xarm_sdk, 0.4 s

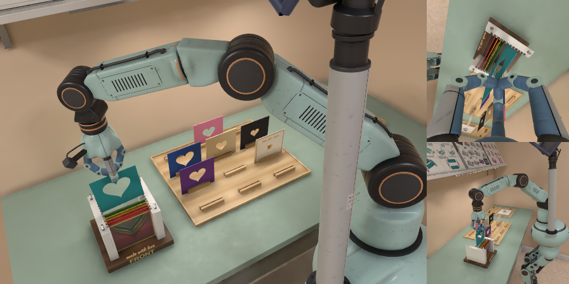R 376 495 245, -2 -5 -100, 100 -2 -2, 0, tips 0 -9 132, 6 4 132, -6 4 132. Base. Camera -340 584 876, 69 -37 -62, -49 -87 -4
arm.set_servo_cartesian([376.1, 494.9, 245.2, -179.1, 2.9, 89.0])
arm.set_gripper_position(0)
arm.move_thumb(0.0, -9.4, 132.3)
arm.move_index(5.7, 4.4, 131.5)
arm.move_middle(-5.6, 4.3, 131.9)
base.move(0.0, 0.0, 0.0)

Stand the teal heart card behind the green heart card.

arm.set_servo_cartesian([376.4, 498.5, 235.7, -179.2, 2.9, 89.0])
arm.move_thumb(0.0, -1.5, 126.6)
arm.move_index(-3.5, -1.9, 123.6)
arm.move_middle(3.1, -2.0, 123.6)
base.move(0.0, -0.1, 0.0)
